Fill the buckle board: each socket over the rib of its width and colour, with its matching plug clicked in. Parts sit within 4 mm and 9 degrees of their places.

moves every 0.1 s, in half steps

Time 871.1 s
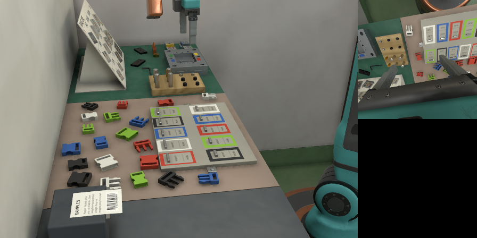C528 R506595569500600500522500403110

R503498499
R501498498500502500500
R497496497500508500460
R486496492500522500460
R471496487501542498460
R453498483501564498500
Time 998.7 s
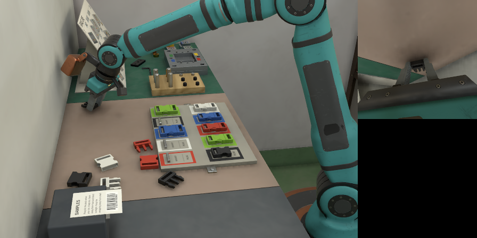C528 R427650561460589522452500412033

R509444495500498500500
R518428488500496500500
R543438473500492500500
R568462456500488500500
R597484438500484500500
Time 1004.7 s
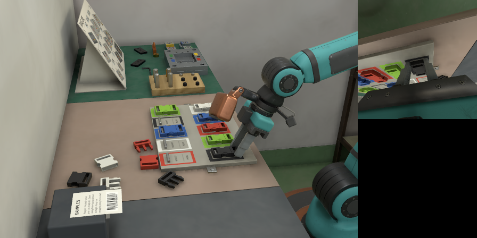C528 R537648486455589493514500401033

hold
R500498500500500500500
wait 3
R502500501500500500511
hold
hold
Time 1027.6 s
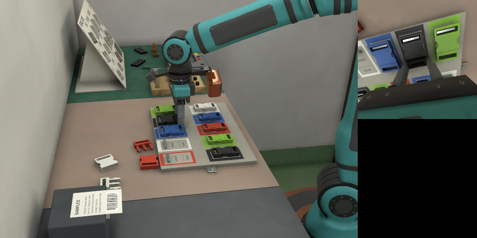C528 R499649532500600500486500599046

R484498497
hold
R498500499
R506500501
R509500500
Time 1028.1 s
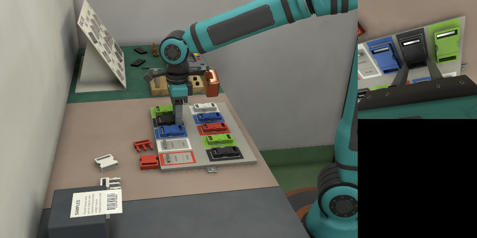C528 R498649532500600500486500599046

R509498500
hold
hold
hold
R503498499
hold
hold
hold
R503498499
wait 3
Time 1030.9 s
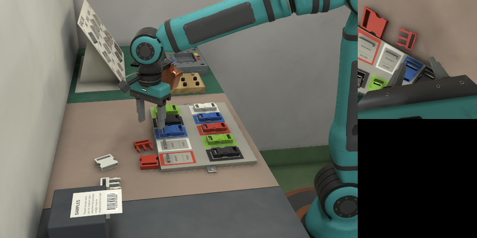C528 R477641510500600501415500553062

R406498401499402502500
R406498401497402501500
R408498402497402501500
R412498408499402502500
R421500417499408502500
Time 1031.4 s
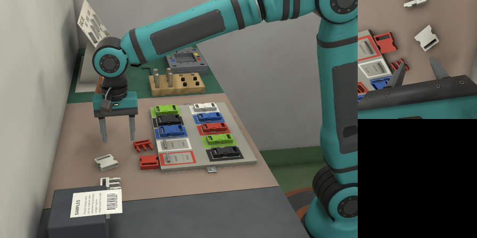C528 R457641488500600501402501480062

R439502436499422502500
R458508453499440502500
R476514474499464502500
R490520487499482502500
R497516497
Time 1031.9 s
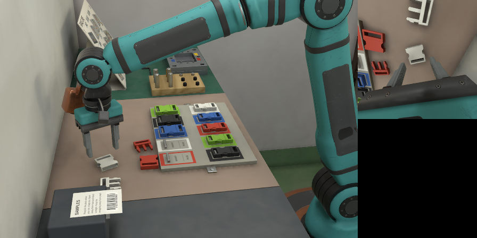C528 R449645480500600500416500446062

hold
R502500501
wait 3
R502498501
R502502501
R502508501
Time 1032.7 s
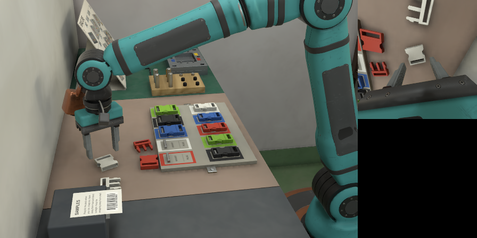C528 R449646480500600500415500447062

R504520502499500497500
R504530502
R503530499
R503524499
hold
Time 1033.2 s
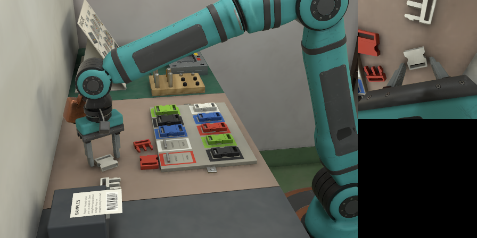C528 R449652480501600500415501447062

R502504501500500500475
hold
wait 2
R503496499
R503484499
R504468500499498502500
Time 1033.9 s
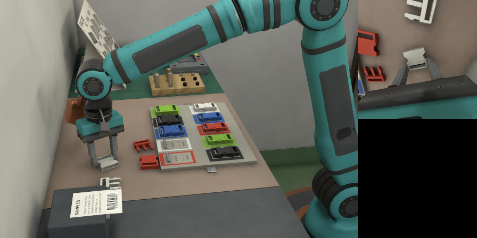C528 R449652480501600500415501447046

R509442504499492502500
R521424507500480500500
R547434517500456500500
R579458529500434500500
R612484543500414500500
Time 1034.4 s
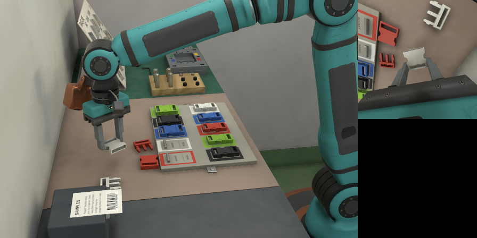C528 R456640483501600500430500429046

R633492550500404500500
R640496554500400500500
R633500550500402500500
R607510539500416500500
R577522528500434500500
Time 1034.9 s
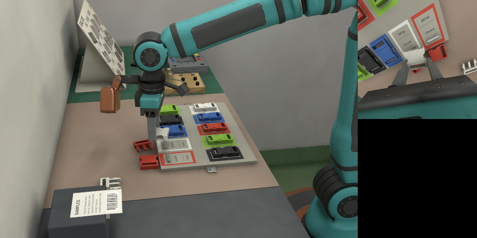C528 R484640494500600500496500400046

R544528515500460500500
R521528507500480500500
R507520503
hold
R502500501
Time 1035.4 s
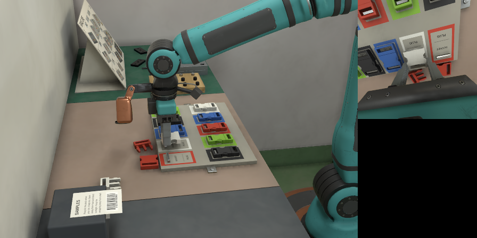C528 R490645496500600500514500401046

R503498499500500500500
hold
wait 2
R502500501
R500506500501500498500
R501514498
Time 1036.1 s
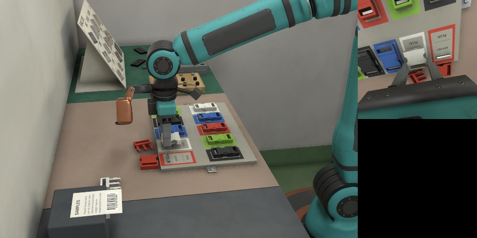C528 R490646496501600500514500401046

R501520498
R503516499
R502508501
R502502501
hold
hold
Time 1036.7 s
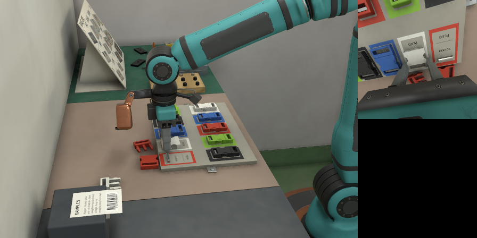C528 R490649496501600500514500401046

R503498499500500500510
hold
hold
hold
R500494500
R500484500
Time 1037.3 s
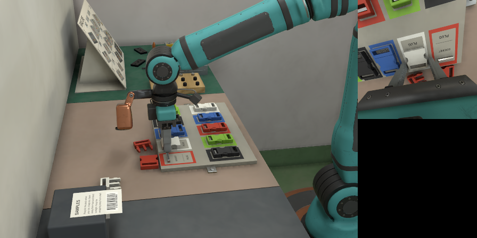C528 R490649496501600500514500401056

R501470498
R498458495
R489456484501498503508
R470468465500496504500
R450484441499494506500
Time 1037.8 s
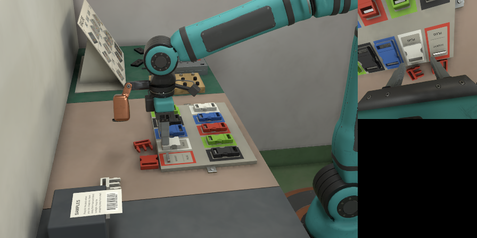C528 R488641494500600500515500401064

R424496414499492508500
R407498393498492510500
R396498379497492512500
R393498376497492512500
R400498381497490512500
